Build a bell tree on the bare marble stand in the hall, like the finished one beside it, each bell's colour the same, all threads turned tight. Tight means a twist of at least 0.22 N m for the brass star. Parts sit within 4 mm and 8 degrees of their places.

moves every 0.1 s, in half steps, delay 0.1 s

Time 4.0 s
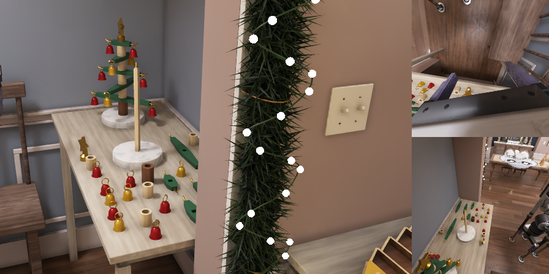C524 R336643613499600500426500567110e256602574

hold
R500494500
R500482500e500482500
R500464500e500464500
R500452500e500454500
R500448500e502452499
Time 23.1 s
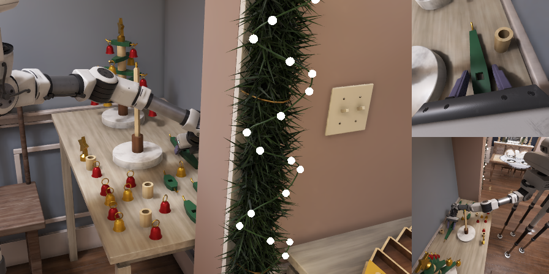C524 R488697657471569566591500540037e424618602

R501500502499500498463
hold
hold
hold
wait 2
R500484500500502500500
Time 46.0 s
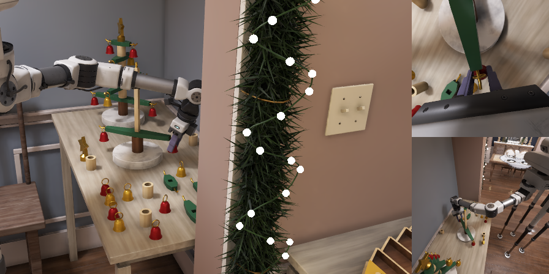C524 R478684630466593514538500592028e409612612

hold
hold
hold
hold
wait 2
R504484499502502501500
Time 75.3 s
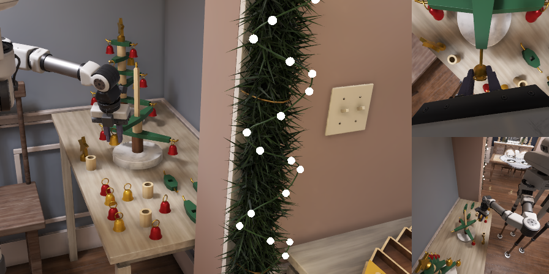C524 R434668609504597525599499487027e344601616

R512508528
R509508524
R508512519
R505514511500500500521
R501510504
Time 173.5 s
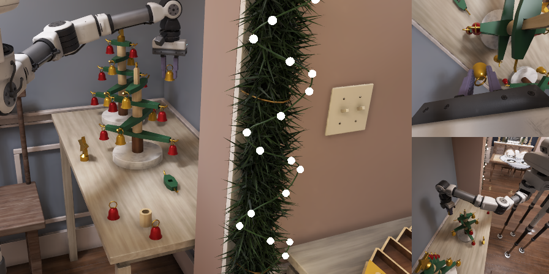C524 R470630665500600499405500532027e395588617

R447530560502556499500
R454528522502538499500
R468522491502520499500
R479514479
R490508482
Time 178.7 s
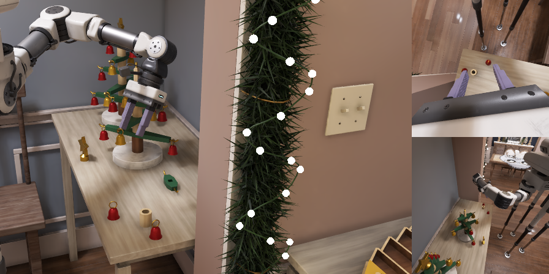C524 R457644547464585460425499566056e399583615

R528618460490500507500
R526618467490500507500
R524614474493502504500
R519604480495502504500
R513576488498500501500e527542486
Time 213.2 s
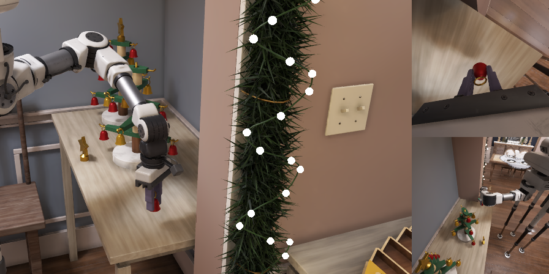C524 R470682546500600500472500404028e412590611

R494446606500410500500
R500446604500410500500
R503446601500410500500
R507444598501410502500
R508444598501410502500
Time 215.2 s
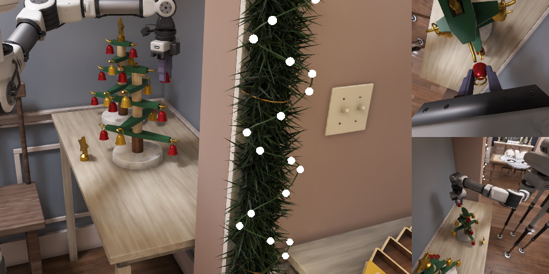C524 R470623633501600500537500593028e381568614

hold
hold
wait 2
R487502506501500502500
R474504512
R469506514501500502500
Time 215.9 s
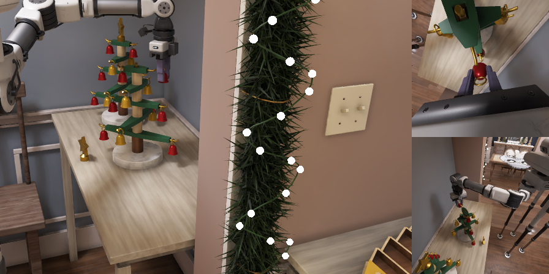C524 R468623634500600500537500593028e379568614

R470508511
R474508510
R478508509
R481510508
R483512507
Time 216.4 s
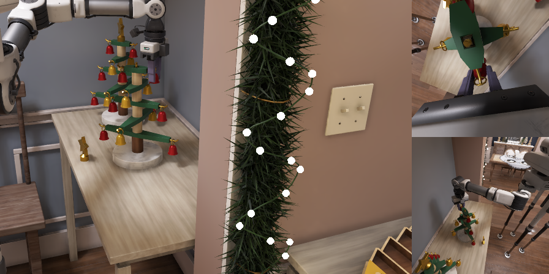C524 R462625636499600500537500593028e374569615

R489514505
R496514501500502500520
R500510500
hold
hold
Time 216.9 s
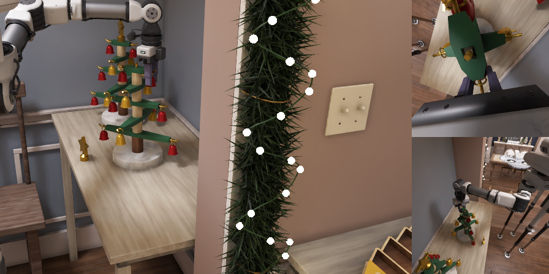C524 R460628637499600500538500593036e372570615

hold
hold
hold
hold
hold
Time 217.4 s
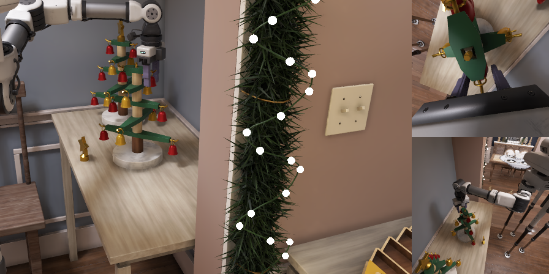C524 R460628637499600500538500593048e372570615

R500482500
R499460498
R498426499
R495404497
R484400496500504500500
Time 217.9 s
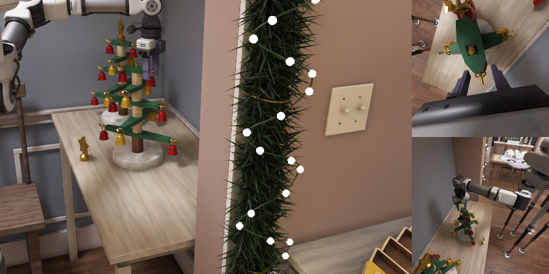C524 R459614637499600500537500593048e373564612

R471414494500512500492
R446438493500520500500e455484490
R422466490500526500500e430516502
R397504491500528500500e401536505
R384540489500530500500e384542497
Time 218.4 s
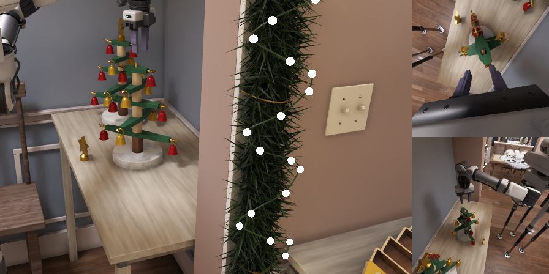C524 R446600635500600501552499586040e358563611

R387570492500528500500
R400592494500526500500e397544483
R416608500498522501500e413544480
R428616503499518502500e426556484
R437622506500516500500
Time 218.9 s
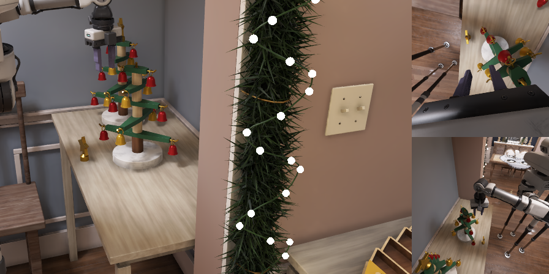C524 R418626634500600500571500570040e331576606

R446624508500516500500
R453628510500514500500
R459628510500512500500
R464624511500510500500
R470614511500510500500
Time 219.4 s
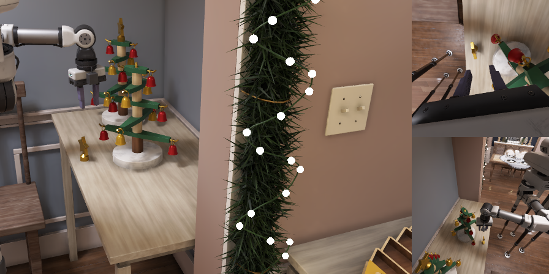C524 R405659636500600500580500561040e321593604

R480586508
R487554506
R494524502
R498508501
hold
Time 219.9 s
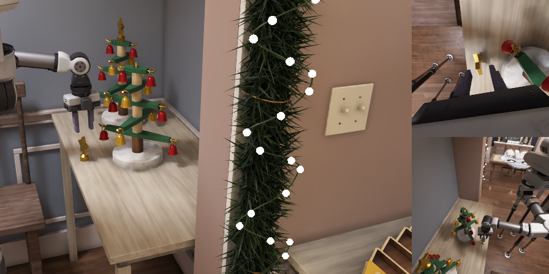C524 R402673637500600500581500558040e319600603

hold
R499514496
R498530492
R497554490e499534498
R497568490500498500500
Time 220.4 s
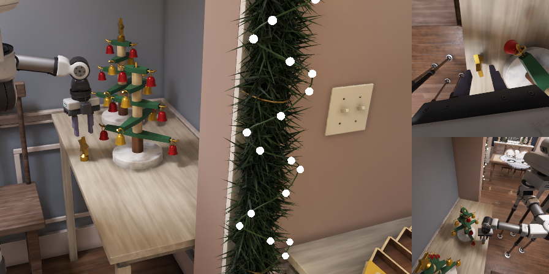C524 R401681635500600500581500559040e319603603

R498564494
R499548498
R500530500
R500522500
R500512500
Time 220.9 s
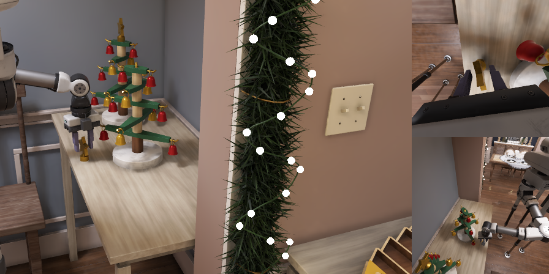C524 R401691635500600500581500559040e319610603

hold
hold
R500500500500500500460
hold
hold
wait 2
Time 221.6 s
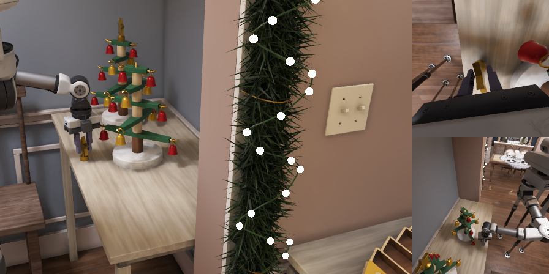C524 R401692635500600500581500559014e319610603

hold
hold
hold
R501482498
R503462495500502500500
R503436491500512500500
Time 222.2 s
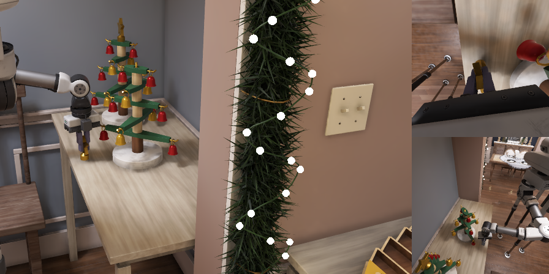C524 R402686634500600500582500558012e319608603

R506414486500522500500
R514390483500532500500
R518374484501538502500
R525368486501540502500e512442505
R530370489500542500500e521444506
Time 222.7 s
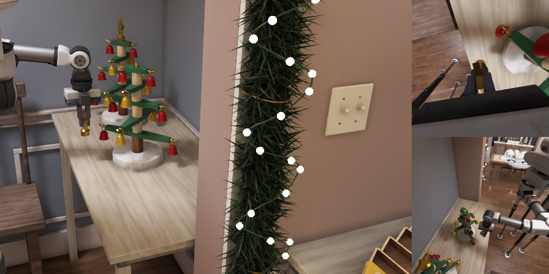C524 R406658631500600501594500533012e320592603

R536372493498542501500e528444510
R539370499498542501500
R547374503500544500500
R550376506500546500500
R557380510500548500500
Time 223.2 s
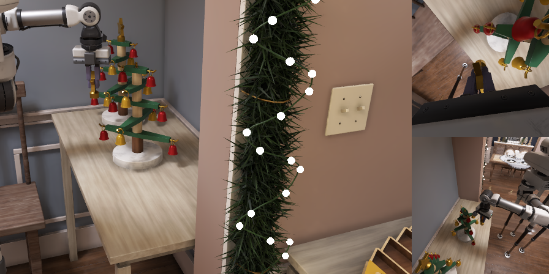C524 R417624631500600500600500493012e330577606

R567386515500550500500
R583400525500554500500
R591416533500556500500
R593446537500554500500
R584472535502548499500
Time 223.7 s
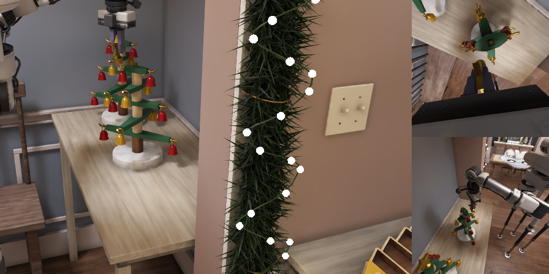C524 R441599639499600499582500443012e356568613

R561492528502532499500
R535502519502514499500
R513504509
R505502503
R500502500499500498500
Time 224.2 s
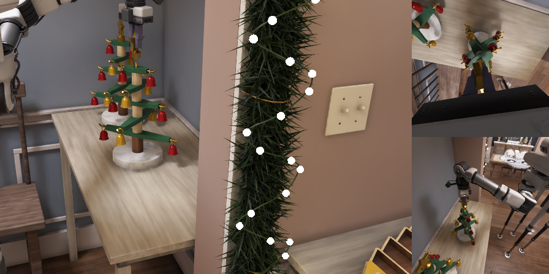C524 R448599642500600500576501435012e366568614

hold
hold
R500506500499500502500
R502514499
R502516501
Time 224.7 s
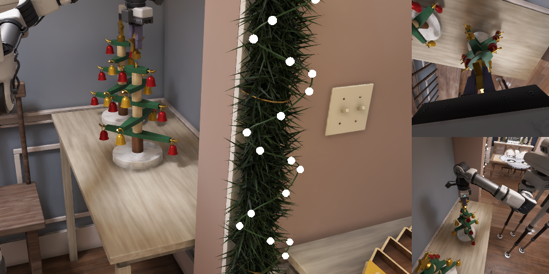C524 R448601642499600499576500435012e366569614

R500516500
R498516501
R500516500
R500516500
R500516500
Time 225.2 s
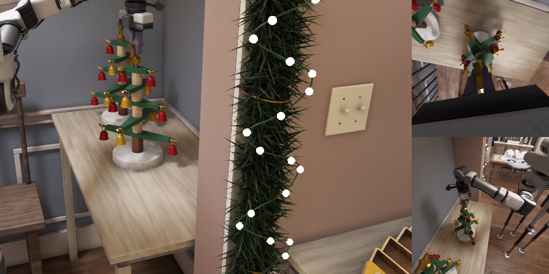C524 R448605642499600500576501435012e365571615

R500512500
R502508499
hold
hold
R502506499498526501500
R502506499498556501500
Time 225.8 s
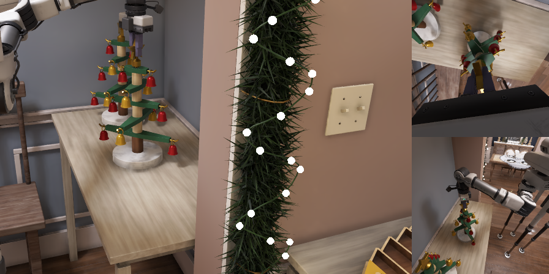C524 R447606642499600500575501433012e365572615

R502506499500584500500e500500500
R502504499500604500500
R502504499500614500500
R504502499500618500500e499496498
R504502499500618500500
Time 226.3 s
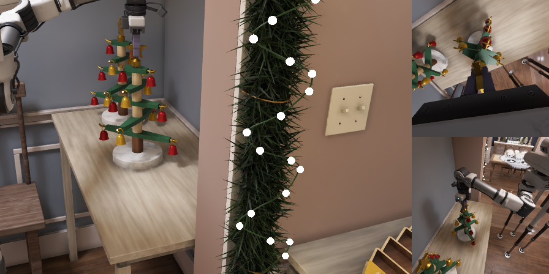C524 R447606642499600500488500401012e365572616

R502502499500616500500e498504501
R501502498500616500500e498502501
R501502498502618499500e495492497
R501502498502618499500
R501502498502618499500
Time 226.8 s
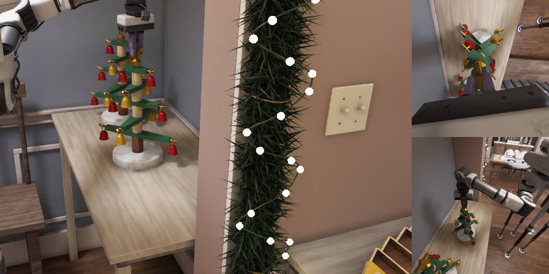C524 R447606642499600501412500452012e365572616

R501502498501618498500e496496499
R501502498501618498500
R501502498501616498500
R501502498501614498500
R501502498501596498500
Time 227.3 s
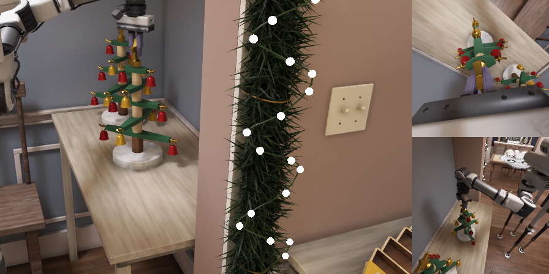C524 R448606642500600501421499562012e365575616

R499502498501572498533
R499502498499540498500
R499502498499516498500
hold
hold
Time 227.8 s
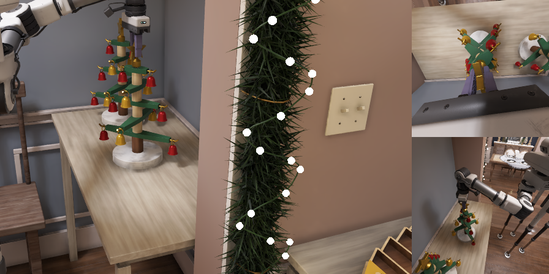C524 R447606642501600501447500585031e365577617

hold
hold
hold
R500500500500480500540
R502500499498456501540
R502500499498426501540
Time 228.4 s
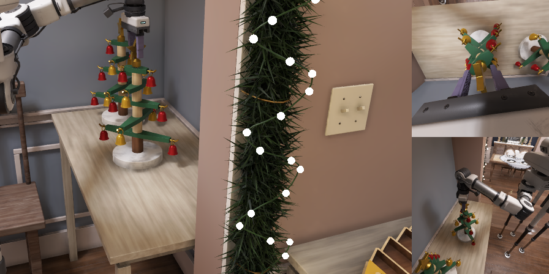C524 R448606642501600500434500575051e364576617

R500500500499400502537
R500498500499386502500e499470490
R500498500498382501500
R500498500500382500500
R500500500500384500500
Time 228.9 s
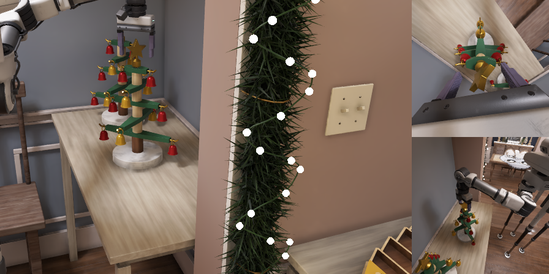C524 R448606642500600500400500495088e364570614

R502500499498384501500
R500500500498382501500
R500500500500382500500
R500500500500382500500
R500500500500384500500e497494497
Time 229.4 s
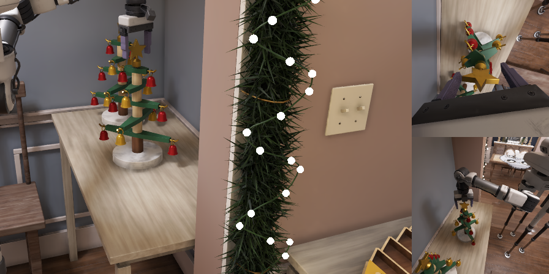C524 R448606642500600500457500410088e364563612

R500500500500384500500
R500502500500382500500e499504502
R500500500500382500500e498504501
R500500500498384499500e498504501
R500498500500382500500e500502500
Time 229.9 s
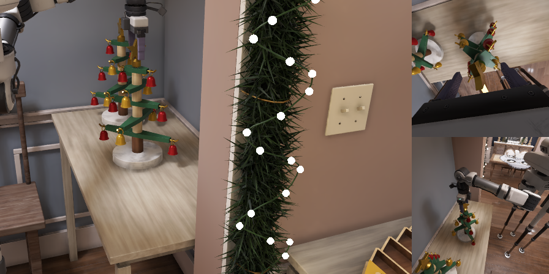C524 R448606642500600500567500426088e363563612

R500498500500382500500
R500500500500384500500e499504502
R500500500498382501500
R502502499498382501500e502502501
R500500500500382500500e500500500
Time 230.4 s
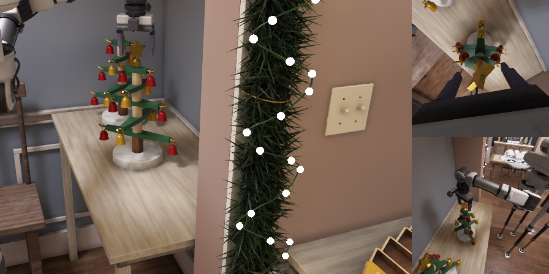C524 R448606642500600500597500524088e364563612

R500500500500384500500e500500500
R498500501498384501500e501502502
R500500500498386501462
R500500500500404500500
R500500500500428500460
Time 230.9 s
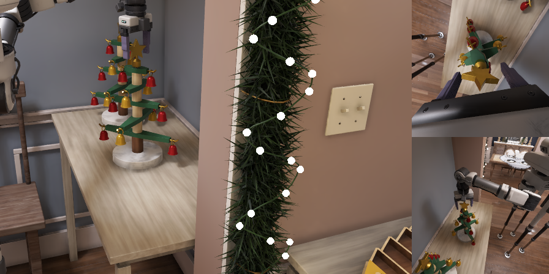C524 R448606642500600500537500593088e363561611

R500500500500460500500
hold
R500500500500498500460
R500500500500500500460
R500500500500500500460
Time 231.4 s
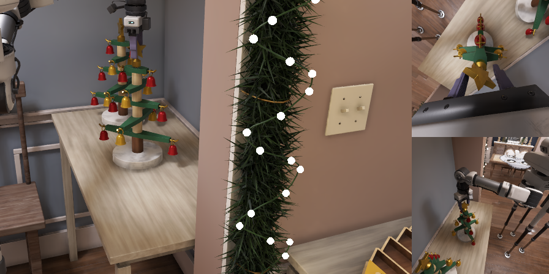C524 R448606642500600500513500599035e363560610

R500500500500500500465
hold
hold
hold
hold
hold
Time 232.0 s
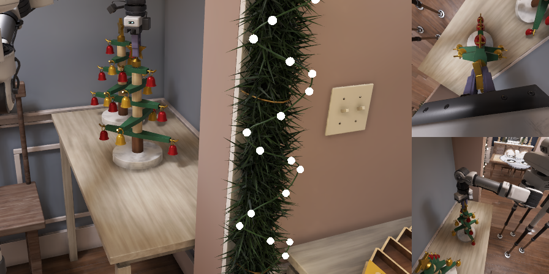C524 R448606642500600500513500599012e363560610

R501500498500526500500
R499500498500556500500e501522510
R499500498500584500500
R500502500500604500500
R500502500500614500500
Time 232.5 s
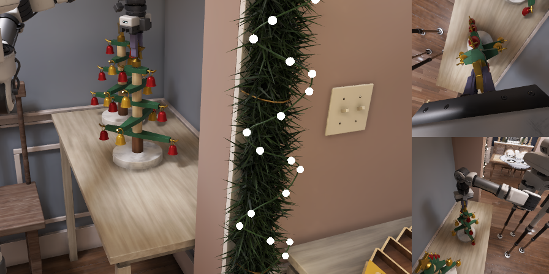C524 R448606642500600500564500577012e364565612

R500502500502614499500
R500502500502614499500
R500502500502614499500
R501502502501616498500
R502502501501616498500
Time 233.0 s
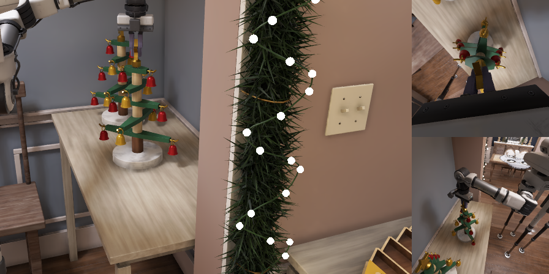C524 R447606642499600500598501482012e364571615

R502502501501614498500
R502502501501614498500e496502501
R502502501501616498500
R502502501501616498500
R502502499501616498500e495496497
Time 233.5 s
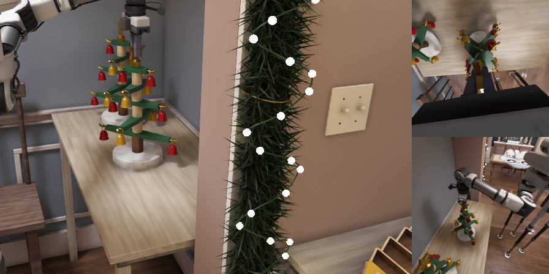C524 R447606642499600500533501406012e365574616

R504502499499614498500
R504502499499614498500
R504502499499616498500e496500499
R504502499499616498500e497490497
R502502499499616498500
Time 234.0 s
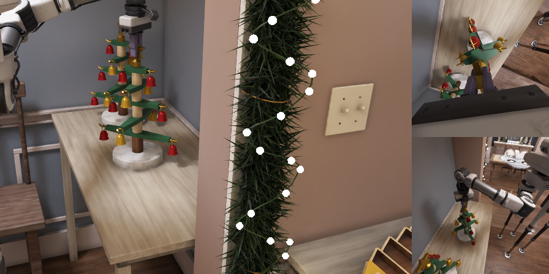C524 R447606642499600500434500425012e364572615

R503502497499616498500e498504501
R503502497499616498500e498494499
R501502498499614498500
R501502498499614498500
R501502498499616498500e498498499
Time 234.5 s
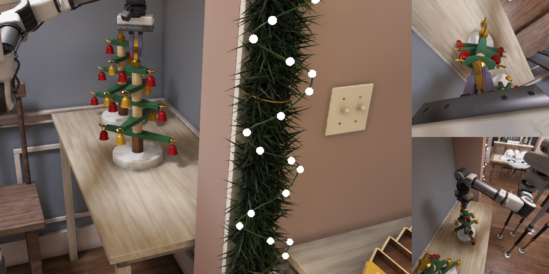C524 R447606642499600500402499520012e365574616

R501502498499612498500
R501502498499594498500
R501502498499572498533
R499502498499540498500
hold
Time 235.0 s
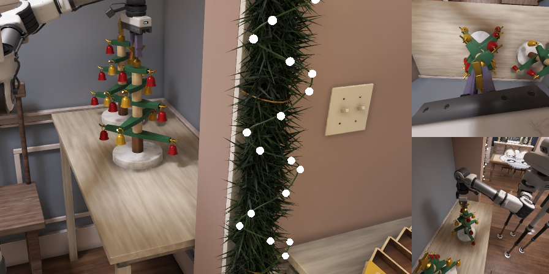C524 R448606642499600500441499581012e365575616

hold
R500500500
R500500500500500500500
hold
hold
R500500500500480500540
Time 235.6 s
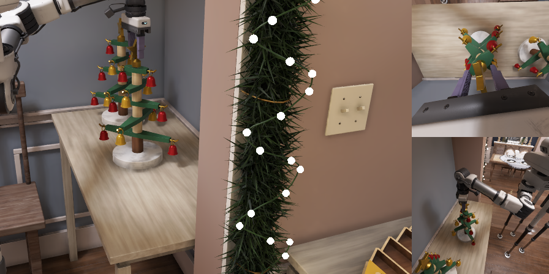C524 R448607642500600500441500581045e365575616

R500498500500456500540
R500498500500426500540e496478493
R500500500498400501540
R502500499498386501534
R502500499500382500500
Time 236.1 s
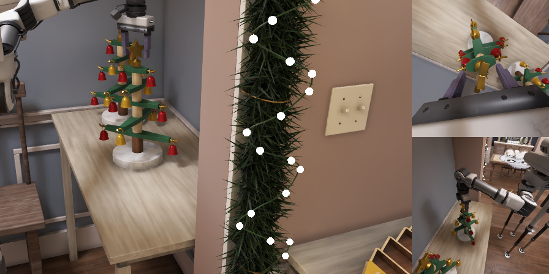C524 R448607642500600500403500523083e364570615

R500498500500382500500
R500498500500382500500
R500500500500382500500
R500500500498384501500
R500500500498384499500e499494496
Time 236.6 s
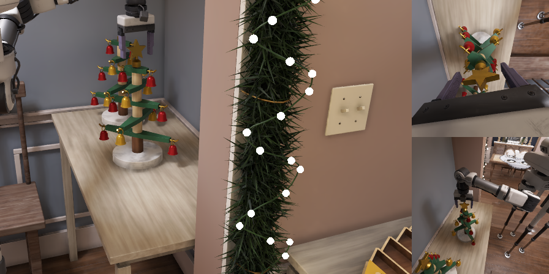C524 R448606642500600500443500418088e364563612

R500500500500382500500
R500502500500382500500e498502501
R500498500500384500500e499502502
R500500500498384501500e499504502
R500500500498382501500e500502500
